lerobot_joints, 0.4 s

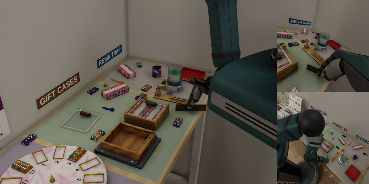R joints 15 67 135 -65 34, 427 -67 23, 26 28 -93, 75 -66 1, 0, tips 15 40 124, 17 55 126, 6 44 68. Torso joints 820. Base. Camera -210 597 599, 72 -49 -50, -57 -82 0
{"j1.pos": 15.2, "j2.pos": 66.9, "j3.pos": 135.1, "j4.pos": -64.8, "j5.pos": 33.9, "grip.pos": 0, "thumb_x.pos": 14.9, "thumb_y.pos": 40.2, "thumb_z.pos": 124.3, "index_x.pos": 16.6, "index_y.pos": 54.5, "index_z.pos": 125.8, "middle_x.pos": 6.2, "middle_y.pos": 43.9, "middle_z.pos": 68.3, "t1.pos": 819.5, "forward.pos": 0.0, "left.pos": 0.0, "turn_left.pos": 0.0}

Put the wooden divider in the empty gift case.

{"j1.pos": 12.9, "j2.pos": 61.6, "j3.pos": 134.1, "j4.pos": -53.1, "j5.pos": 7.3, "grip.pos": 0, "thumb_x.pos": 15.4, "thumb_y.pos": 44.4, "thumb_z.pos": 122.7, "index_x.pos": 17.2, "index_y.pos": 50.6, "index_z.pos": 124.6, "middle_x.pos": 6.1, "middle_y.pos": 43.8, "middle_z.pos": 68.8, "t1.pos": 819.5, "forward.pos": 0.2, "left.pos": 0.0, "turn_left.pos": 0.0}
